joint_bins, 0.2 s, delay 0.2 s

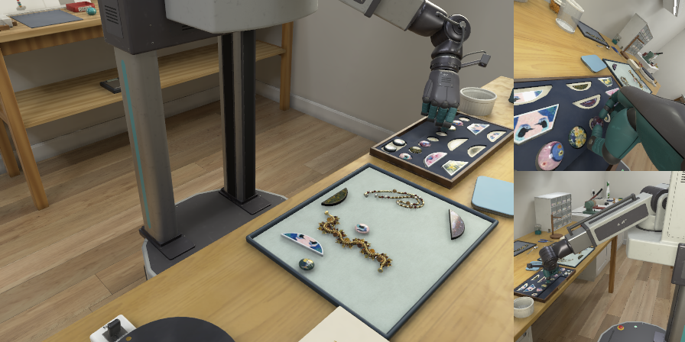R joints -39 65 69 -40 -76 112, 510 221 771, 2 -4 -100, 51 -86 4, 0, tips 18 33 104, 19 62 105, 7 32 70, -8 29 65, -17 31 57. Torso joints 697. Base. Camera 895 -716 1234, -62 57 -53, 67 74 0

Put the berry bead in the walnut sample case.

128 128 128 128 128 128 0 128 128 128 128 128 128 128 128 128 128 128 128 128 128 128 128 128 128 128
